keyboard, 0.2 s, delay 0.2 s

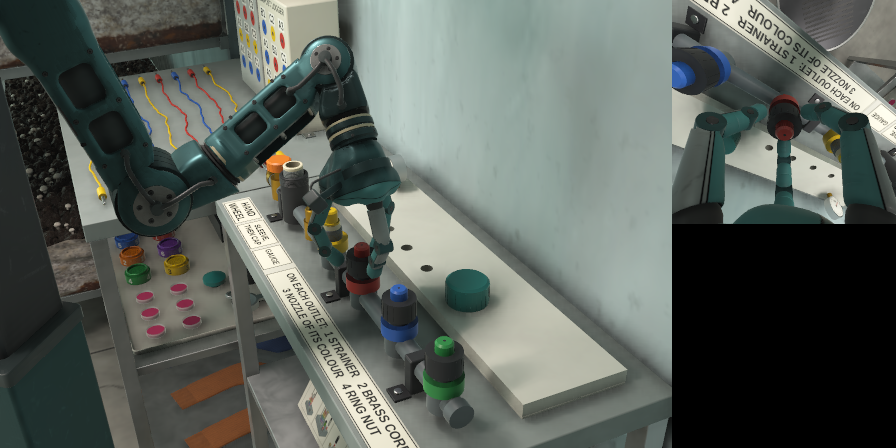R 8 515 844, 0 100 0, -42 0 91, 47, tips 0 -32 152, 27 16 152, -27 16 152. Base. Camera 1468, -2 48 87, 100 5 0

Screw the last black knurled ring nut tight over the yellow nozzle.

> a1 r17 w21 q8 z4
